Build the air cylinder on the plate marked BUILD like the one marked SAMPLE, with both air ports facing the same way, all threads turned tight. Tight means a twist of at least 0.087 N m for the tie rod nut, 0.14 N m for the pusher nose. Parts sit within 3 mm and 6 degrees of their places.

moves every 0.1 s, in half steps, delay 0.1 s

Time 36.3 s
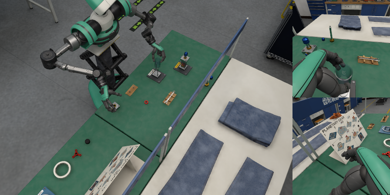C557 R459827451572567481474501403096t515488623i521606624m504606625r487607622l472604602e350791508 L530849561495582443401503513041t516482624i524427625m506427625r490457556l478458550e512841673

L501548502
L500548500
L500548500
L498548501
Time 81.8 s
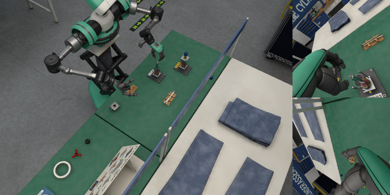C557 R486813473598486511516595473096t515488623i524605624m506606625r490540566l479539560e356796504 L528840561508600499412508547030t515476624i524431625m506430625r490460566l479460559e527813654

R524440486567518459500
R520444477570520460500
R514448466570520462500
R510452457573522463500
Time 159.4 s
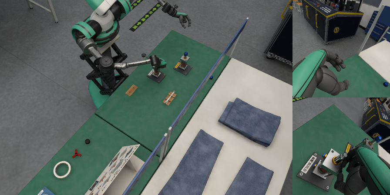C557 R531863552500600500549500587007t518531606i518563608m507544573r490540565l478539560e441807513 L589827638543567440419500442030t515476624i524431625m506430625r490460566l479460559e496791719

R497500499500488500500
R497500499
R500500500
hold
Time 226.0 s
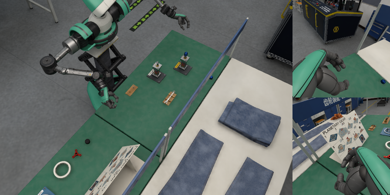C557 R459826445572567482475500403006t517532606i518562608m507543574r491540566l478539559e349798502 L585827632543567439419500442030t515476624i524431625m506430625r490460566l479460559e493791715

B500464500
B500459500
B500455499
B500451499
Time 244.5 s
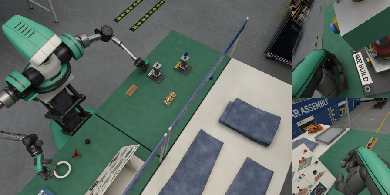C557 R383827338572567481475500403006t517532606i518562608m507543574r491540566l478539559e273798394 L506895577500600500460500408000t518466607i519445608m506456567r490459560l479460555e429813595

L500504500
hold
hold
Lt501498499i500501499
Lt500500501i500501500
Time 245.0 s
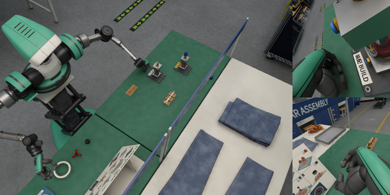C557 R383827338572567481475500403006t517532606i518562608m507543574r491540566l478539559e273798394 L506895577500600501460500408000t518466607i520445608m506456567r490459560l479460555e429813595

Lt500501500i500499500
Lt500502500i500498500
Lt500503500i500497500
Lt500504501i500497500
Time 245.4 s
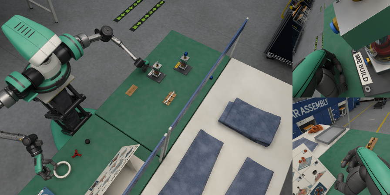C557 R383827338572567481475500403006t517532606i518562608m507543574r491540566l478539559e273798394 L506895577500600500460500408002t518467607i520444607m506456567r490459560l479460555e429813595

Lt500508501i499489501m500500503r500500502l500500502
Lt499508501i498488501m500500505r500501503l500501503
Lt499508500i498489500m500500505r500501504l500501504
Li498493500m500500504r500501503
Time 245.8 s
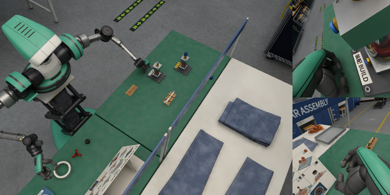C557 R383827338572567481475500403006t517532606i518562608m507543574r491540566l478539559e273798394 L507895577500600500460500408014t517474607i518434607m506457571r490459563l479460557e429813595

Lt500500499i499500500m500500503r500500503l500500502
Lt500496500i500504500m500500499r499500500l501500500
Li500505500m500500497r500500498l500499498
Lr500500497l501500497
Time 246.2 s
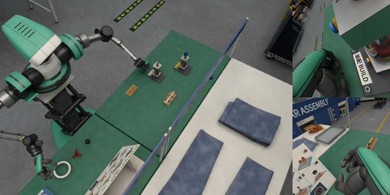C557 R383827338572567481475500403006t517532606i518562608m507543574r491540566l478539559e273798394 L507896577500600500460500408016t517475606i517432607m506457573r490460565l479461559e430814595

Lt500498500m500500497r500500497
Li500501500m500500497r500500497l500500498
Lt500499500i500501500r500499498
L500500500500502500500t500498500i500502500l500499498
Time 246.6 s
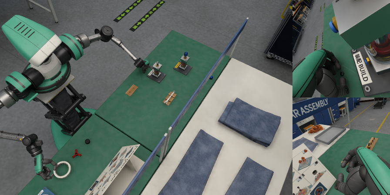C557 R383827338572567481475500403006t517532606i518562608m507543574r491540566l478539559e273798394 L506896577500600500460500408011t517472606i518436607m506457568r490460561l479460555e429814595

L498496501500506500500r500499499
L499498503500508500500i500501500
L501502502499508498500t500501500i499497501m500500506r500501505l500501505
L500504500500508500500
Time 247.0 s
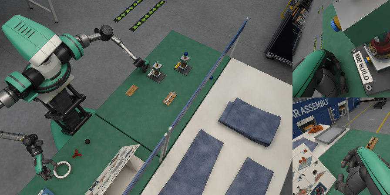C557 R383827338572567481475500403006t517532606i518562608m507543574r491540566l478539559e273798394 L506896577500600500456500410009t517470606i518437607m506457569r490459561l479460555e429812596

L500502500500504500500
Lr500500502
hold
Lm500500501
Lt500496500i500504501
hold
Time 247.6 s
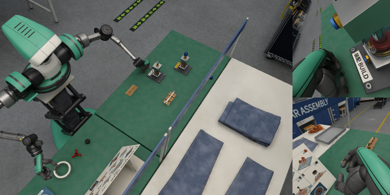C557 R383827338572567481475500403006t517532606i518562608m507543574r491540566l478539559e273798394 L506896577500600500454500411010t517471606i518436607m506457574r491460566l478461559e429812597

hold
Lt501497501i501504501
Li501504501
Li500504500
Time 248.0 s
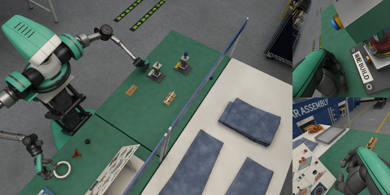C557 R383827338572567481475500403006t517532606i518562608m507543574r491540566l478539559e273798394 L507895577500600500454501411003t518467607i519441608m506457574r491460566l478461559e429812597

Lt500497500i500505500
Li500505500
Lt500499500i500502501
Lt500500499i500501499m500500499
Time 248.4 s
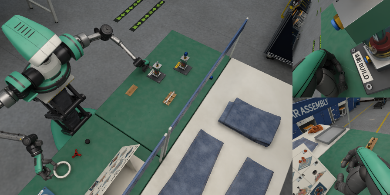C557 R383827338572567481475500403006t517532606i518562608m507543574r491540566l478539559e273798394 L507895577501600500454501411000t517465607i519444608m506457574r491460566l478461559e429812597

Lt501498498i501502498m500500497r500500497l501500497
hold
Lt500496498i500504499m500500497
Lm500500497r500500497l500500498
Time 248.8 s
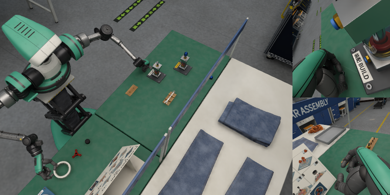C557 R383827338572567481475500403006t517532606i518562608m507543574r491540566l478539559e273798394 L506896577500600500454500411000t518465606i519444607m506457572r491460563l479461557e429812597

Lm500500497l500500498
Lm500500497r499500497l500500498
Lm500500497r499500497l500499498
hold
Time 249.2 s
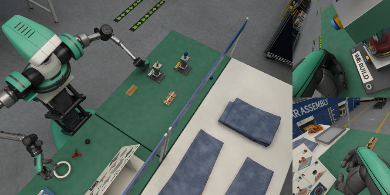C557 R383827338572567481475500403006t517532606i518562608m507543574r491540566l478539559e273798394 L507895577500600500454500411000t517465606i519445607m506457567r490460560l479460554e429812597

Lm500499497r500499498l500499498
hold
hold
L498490501r500498499
L496474502
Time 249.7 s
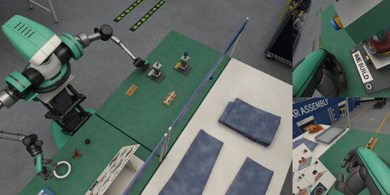C557 R383827338572567481475500403006t517532606i518562608m507543574r491540566l478539559e273798394 L506895577500600500454500411000t517465606i519445608m506456565r490459558l478459552e429812597

L489462510
L480458517t501497499
L470450529500498500500t501498500i501502499m500500501r500500501l500500501
L464440534498496501500m500500502r500501502
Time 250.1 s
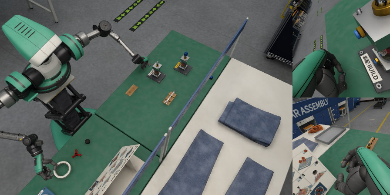C557 R383827338572567481475500403006t517532606i518562608m507543574r491540566l478539559e273798394 L502886581501600500455501411000t518465606i519445608m506456565r490458557l478459552e425802601

L476424528499496503500m500500503l501500502
L498412514501496502500r500500502
L529414492500496500500t500497499i500503499
L553424473500496500500i500503498
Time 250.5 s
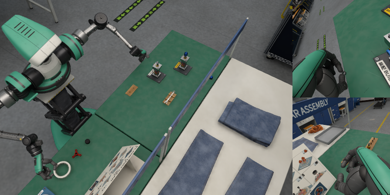C557 R383826338572567481475500403006t517532606i518562608m507543574r491540566l478539559e273798394 L502868584501600500457500410000t518465607i519445608m506456567r490458560l479459554e422793604

L570438460t500496498i500504498m500500499r500500499l500500499
L577450457500498500500m500500498e554578448
L576458455500496500500r500500498e558570433
L571460455m500500498l500499499e558552424
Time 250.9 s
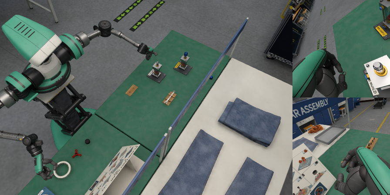C557 R384826339572567481475500403006t517532606i518562608m507543574r491540566l478539559e273797394 L517856575499600499459499409000t518465607i519445608m507456566r490458559l479459553e432807594

L561468460e548532431
L547478469
L529500483
L512516494501498497500
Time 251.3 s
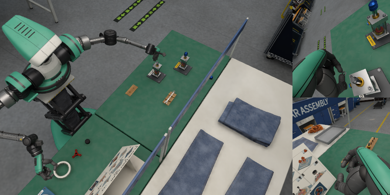C557 R383827338572567481475500403006t517532606i518562608m507543574r491540566l478539559e273798394 L527852568499600500460499409000t518465607i519445608m507456565r490458558l478458553e440812582

L504516498t501497499
Li501503498m500500502r500500501l501501501
hold
Lm500500502r500500502
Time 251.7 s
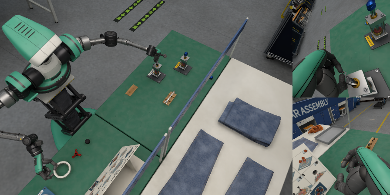C557 R383826338572567481475500403006t517532606i518562608m507543574r491540566l478539559e273798394 L528854568500600500461500408000t518465607i519445608m507456566r490458559l479459553e440813581

L496504502m500500502l500500501
L488520506
L476540510
L465558515
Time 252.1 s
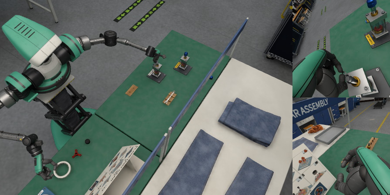C557 R383827338572567481475500403006t517532606i518562608m507543574r491540566l478539559e273798394 L526857569500600500460500408000t518465607i519445608m507456568r490458560l479459554e439813583

L455574518
L448584522
L446592521t499500500i500501500
L450584521t499500500
